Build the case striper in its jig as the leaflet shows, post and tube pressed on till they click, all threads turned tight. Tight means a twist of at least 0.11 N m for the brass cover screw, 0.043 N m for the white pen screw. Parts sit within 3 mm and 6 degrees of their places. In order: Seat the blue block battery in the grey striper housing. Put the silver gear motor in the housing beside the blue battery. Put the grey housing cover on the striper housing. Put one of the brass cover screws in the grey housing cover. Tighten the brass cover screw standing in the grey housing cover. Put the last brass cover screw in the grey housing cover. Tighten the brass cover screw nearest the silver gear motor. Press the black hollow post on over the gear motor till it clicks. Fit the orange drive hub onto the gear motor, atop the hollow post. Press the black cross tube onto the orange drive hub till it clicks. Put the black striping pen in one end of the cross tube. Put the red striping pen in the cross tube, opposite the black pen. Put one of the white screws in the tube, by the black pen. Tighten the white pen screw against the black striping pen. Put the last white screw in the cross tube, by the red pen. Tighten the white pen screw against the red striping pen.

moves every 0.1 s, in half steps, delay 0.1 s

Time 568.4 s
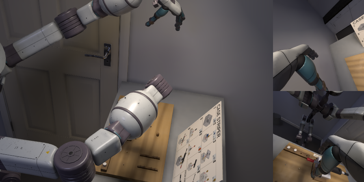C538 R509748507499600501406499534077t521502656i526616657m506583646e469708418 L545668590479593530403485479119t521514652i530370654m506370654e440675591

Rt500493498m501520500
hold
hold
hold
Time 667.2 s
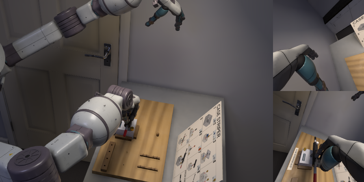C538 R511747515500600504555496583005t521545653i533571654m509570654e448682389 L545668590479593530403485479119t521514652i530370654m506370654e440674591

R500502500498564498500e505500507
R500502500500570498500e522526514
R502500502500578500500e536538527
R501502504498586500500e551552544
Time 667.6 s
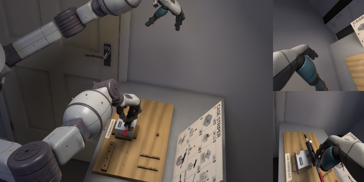C538 R511747515502600504587497549005t521545653i533571654m509570654e448680391 L545668590479593530403485479119t521514652i530370654m506370654e440674591

R501502504498596500500e554530573
R502502502498606502500
R502500502498608502500e538466617
R501500504496608501500e530456625
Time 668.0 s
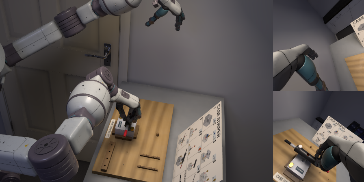C538 R511748516502600503598499482005t521545653i533571654m509570654e458685404 L545668590479593530403485479119t521514652i530370654m506370654e440674591

R502500502496608501500e524458626
R502500500496600501500
R500500500495580503500e515486588
R500500500495552503500e505484562
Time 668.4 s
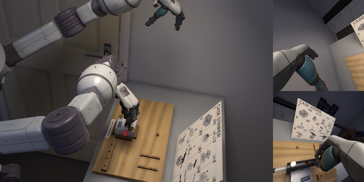C538 R511748516502600500563499422005t521545653i533571654m509570654e463678426 L545668590479593530403485479119t521514652i530370654m506370654e440674591

R500498500496526501500
R498498498498508502500
hold
hold
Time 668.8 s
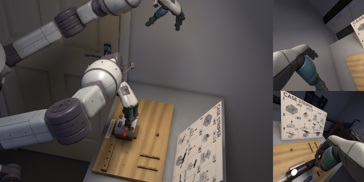C538 R511748516501600499549498413005t521545653i533571654m509570654e464676434 L545668590479593530403485479119t521514652i530370654m506370654e440674591

hold
R500500500500494500500t501505499i500497499m500499500
R500500500500486500500t500501500i500499500m500499500
R498496500500470500500t500499500i500501500m500501500
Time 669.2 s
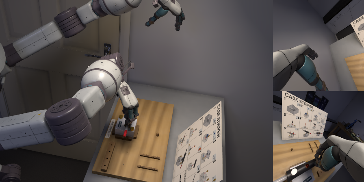C538 R511748516501600498551498414005t521544653i534571654m509570654e464676434 L545668590479593530403485479119t521514652i530370654m506370654e440674591

R498494498500452500500e488492455
R499496496500428500500t500499500i500501500m500502500
R499498496502408500500i500502500m500502500e475506402
R497502495502396500500t500498499i500504500m500503500e479540382
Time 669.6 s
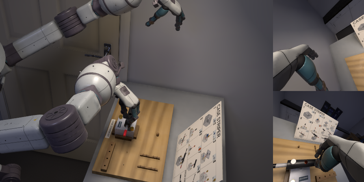C538 R511747516502600499580498440010t521542653i534572654m509572654e462676425 L545668590479593530403485479119t521514652i530370654m506370654e440674591

R499500496502392500500m500503500e480566372
R501500496502392498500
R501498496504394499500t500499500i500502500m500502500
R498500498504402501500t500499501e470554409
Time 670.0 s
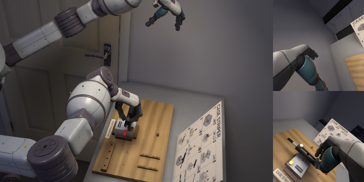C538 R511747516503600500599497511015t521540652i534576654m509575654e457685403 L545668590479593530403485479119t521514652i530370654m506370654e440674591

R500498498504410501500
R502498500504416501500m500501500
R502500498504420501500e492546466
R502502498504422501500
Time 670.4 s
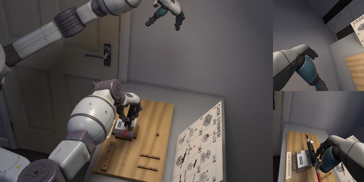C538 R511746516502600502574497567017t521539653i534577654m509577654e453695389 L545668590479593530403485479119t521514652i530370654m506370654e440674591

R504500501504424501500
R504502501502424500500e518546511
R504502501502422500500
R502500500502418502500
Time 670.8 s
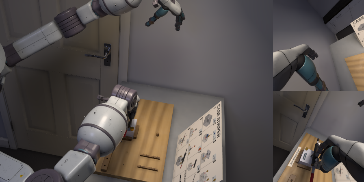C538 R511747515501600504529496596017t521539653i534577654m509577654e454704387 L545668590479593530403485479119t521514652i530370654m506370654e440674591

R504498501502414502500e539544554
R502500502500408502500
R502500502500402502500e548524592
R501500504500396502500
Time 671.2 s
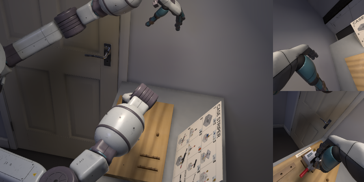C538 R512747515499600505468495595017t521539653i534577654m509577654e462713397 L545668590479593530403485479119t521514652i530370654m506370654e440674591

R501498504500392500500e546498618
R499502506498392500500e539486623
R499498504496392499500 Le502504498
R499496506496404501500e521478607
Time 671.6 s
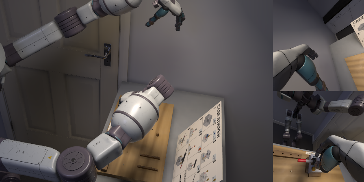C538 R512747515497600504412495548017t521539653i534577654m509577654e470714419 L545668590479593530403485479119t521514652i530370654m506370654e440674591

R497500506496424501500e510454581
R500496502498452500500e500438547
R500496500498476500500
R498500498
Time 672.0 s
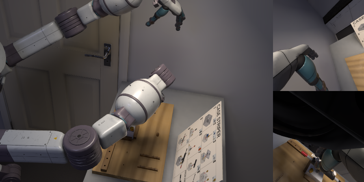C538 R512746516496600502400496503017t521539653i534577654m509577654e473707435 L545668590479593530403485479119t521514652i530370654m506370654e440674591

hold
hold
hold
hold
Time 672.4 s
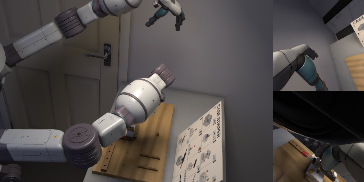C538 R512747516495600501400495502017t521539653i534577654m509577654e473705436 L545668590479593530403485479119t521514652i530370654m506370654e440674591

R498496502
hold
hold
hold
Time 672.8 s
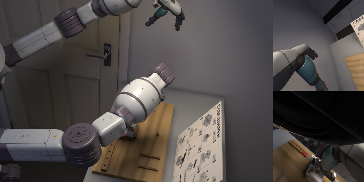C538 R512746516496600501400495502017t521539653i534577654m509577654e473705436 L545668590479593530403485479119t521514652i530370654m506370654e440674591

R500502500t500504500i500497500m500497500
R500504500t500505500i500496500m500496500
R500504500t500505500i500496500m500496500
R500504500t500505500i500495500m500496500
Rt500499500i500495500m500496500
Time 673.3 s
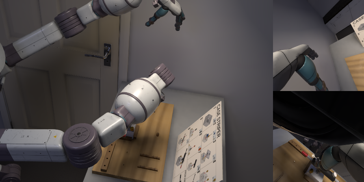C538 R512747516496600501400495502010t521543653i534573654m509573654e473706436 L545668590479593530403485479119t521514652i530370654m506370654e440674591

R500502500500504500500i499500500m500496500
R500502500500522500500m500496500e496494479
R500502498500544500500t500503499i500499500m500501500
R501502496500572500500t501507498i500496499m500500499
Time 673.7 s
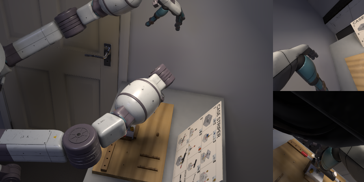C538 R511747516496600501400496508008t521542654i533572655m509569654e473705435 L545668590479593530403485479119t521514652i530370654m506370654e440674591

R501502496502594500500t501510498i500494499m500499499e478500398
R501500494502606500500t501510497i499494498m500496498
R499500496502608500500e455486376
R498502498502608500500t503509498i498493498
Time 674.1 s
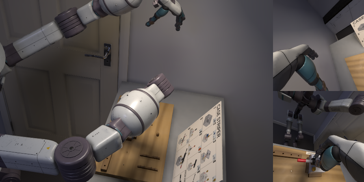C538 R512747516497600502422496563005t520545653i534571655m509569654e469705417 L545668590479593530403485479119t521514652i530370654m506370654e440674591

R498500498504608501500e443470388
R498500500504600501500
R496500499504592499500e446448427
R496502501502584498500
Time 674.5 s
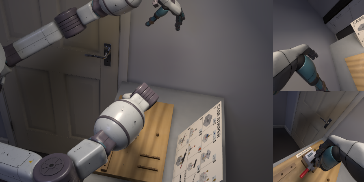C538 R512747515498600503485497599004t520544653i534571655m509568653e459699396 L545668590479593530403485479119t521514652i530370654m506370654e440674591

R498500502502576498500e455434465
R498500502502572498500
R498502500502568498500e464420499
R498500502500566498500e470426509
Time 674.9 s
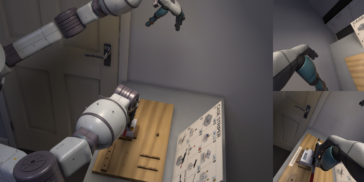C538 R511747515500600504539496592004t520544653i534570655m509568653e450686389 L545668590479593530403485479119t521514652i530370654m506370654e440675591

R498500502500564500500e486456512
R498502502498566500500e504496509
R500502502498572498500e522524514
R500502502498578498500e536538527
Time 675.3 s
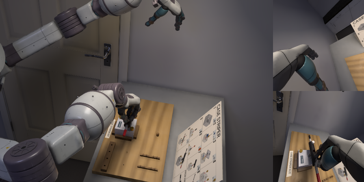C538 R511747516500600504576497565004t520544653i534570655m509568653e447677391 L545668590479593530403485479119t521514652i530370654m506370654e440674591

R499500504498586500500
R501502504498596500500
R501500506498604500500
R501500504496608499500t504510497e531456619
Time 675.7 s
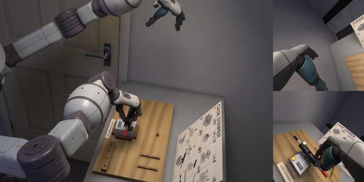C538 R511748516501600503599499511004t520544653i534570655m509568653e453679400 L545668590479593530403485479119t521514652i530370654m506370654e440674591

R504500503496610499500
R504500503494610499500e527470631
R504500503496598501500
R502498502496578501500
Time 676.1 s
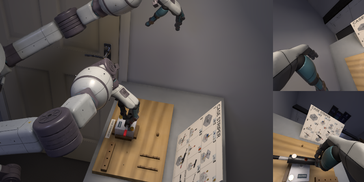C538 R511748516501600501579500439004t520544653i534570655m509568653e459673423 L545668590479593530403485479119t521514652i530370654m506370654e440674591

R502500500496552501500e512500559
R500498500496526499500
R500498500
hold
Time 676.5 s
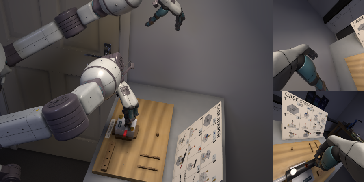C538 R511747516501600499550499413004t521544653i534570655m509568653e462672435 L545668590479593530403485479119t521514652i530370654m506370654e440674591

Rt504506499i499494498m500500501
hold
Rt504507498
R502500498
hold
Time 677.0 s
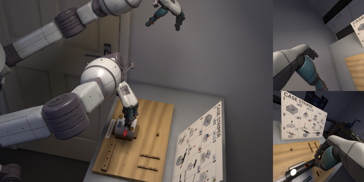C538 R511747516501600498549498413005t521544654i534570655m509568654e462672436 L545668590479593530403485479119t521514652i530370654m506370654e440674591

hold
Rt503508498m500499499
Rt503509497i498493497
Rt503508498i499494498
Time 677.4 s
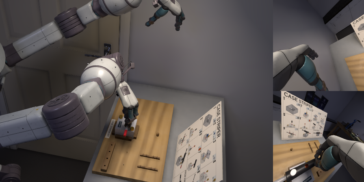C538 R511747516501600498549498413005t521544653i534570655m509568654e462672436 L545668590479593530403485479119t521514652i530370654m506370654e440674591

R500498498500496500500t501503499i500498499
R500498498500488500500t500499500i500501500m500501500
R500496498500472500500
R500494498500456500500i500501500m500502501
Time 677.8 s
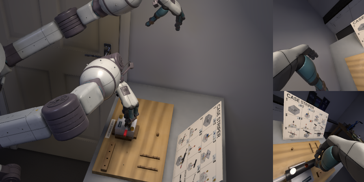C538 R511747516501600498554498416007t521542653i534571655m509568653e462672434 L545668590479593530403485479119t521514652i530370654m506370654e440674591

R498496498502430500500t500499500i500501500m500502501e482498430
R498498500502408500500t500498500i500503500m500504500e484522398
R496500497502396498500t501495500i500507500m500508500e486552376
R499500496502394498500t500496500i500505500
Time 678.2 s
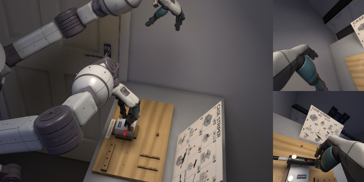C538 R511747516501600499589498455012t521540654i534573655m509572654e459673421 L545668590479593530403485479119t521514652i530370654m506370654e440675591

R499502496502394498500t500499500
R500498498504394501500t500502500e469556391
R500500498504402501500
R500498498504412499500e475546426
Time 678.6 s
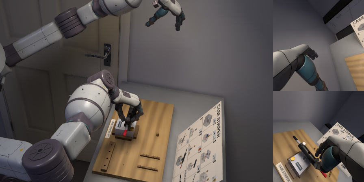C538 R511747515502600501596498527019t521538654i534577655m509577654e455685398 L545668590479593530403485479119t521514652i530370654m506370654e440674591

R500500498504418501500
R502498500504422501500i499499500
R504502501504426501500
R504502501504426501500e509546494
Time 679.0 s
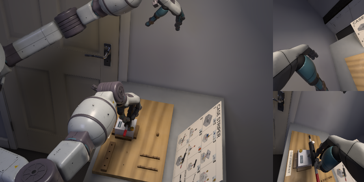C538 R511746515502600503566496575018t521539654i534577655m509577654e452694388 L545668590479593530403485479119t521514652i530370654m506370654e440674591

R504502501502426502500
R502500500502424502500
R502502500502420502500
R504502501502416502500e538548548
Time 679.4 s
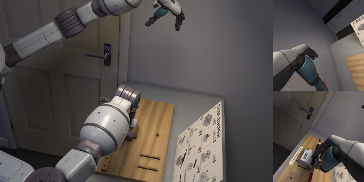C538 R511746515501600504519496598017t521539654i533577655m509577654e455703388 L545668590479593530403485479119t521514652i530370654m506370654e440674591

R504500501500412502500
R502498502500404502500e549530586
R499498504500396502500
R499500506500392502500e550512619
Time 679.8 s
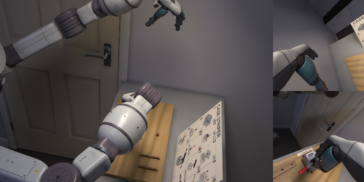C538 R512746515498600505457495590017t521539654i533577655m509577654e463712400 L545668590479593530403485479119t521514652i530370654m506370654e440675591

R499500506498392502500e541488623
R499498506498394500500e534476624
R499500506496400499500
R499500504496418499500e516478590
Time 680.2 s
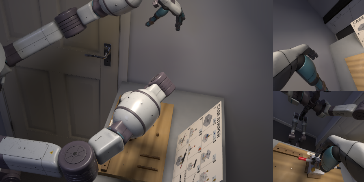C538 R512746515496600504407495537017t521539654i533577655m509577654e471712422 L545668590479593530403485479119t521514652i530370654m506370654e440674591

R500500502496442501500e503450562 Le500504498
R498496500496470501500
R498496500498488500500
hold
